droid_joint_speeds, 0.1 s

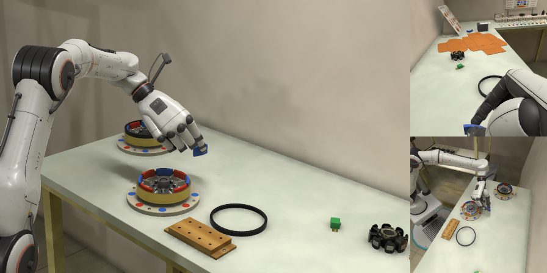R joints -51 29 79 -82 105 130, 617 342 959, 60 0 -80, 0 -100 0, 0, tips 21 55 176, 23 77 178, 9 63 89, -14 60 80, -31 59 73. Torso joints 371. Base. Camera 12 -907 1544, 41 83 -37, 90 -43 4

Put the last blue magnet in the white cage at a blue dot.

[-0.08, -0.26, 0.39, -0.02, 0.59, 0.25, 1.00, 0.000, 0.000, 0.000, 0.000, 0.000, 0.000, 0.000, 0.000, 0.000, 0.000, 0.000, 0.000, 0.000, 0.000, 0.000, 0.000, 0.000, 0.000, 0.00]
